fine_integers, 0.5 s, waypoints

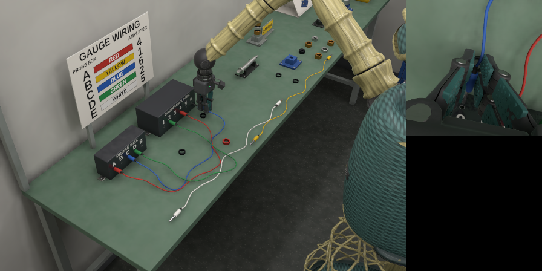R 746 -406 51, 0 0 -100, 39 92 0, 12. Base. Camera 454 1111 1226, 15 -74 -65, -98 -19 0
74610,-40650,5071,-6208,-30779,0,1217,0,0,0

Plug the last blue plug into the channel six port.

75495,-40992,5090,-6220,-30813,17,5,19,3,1
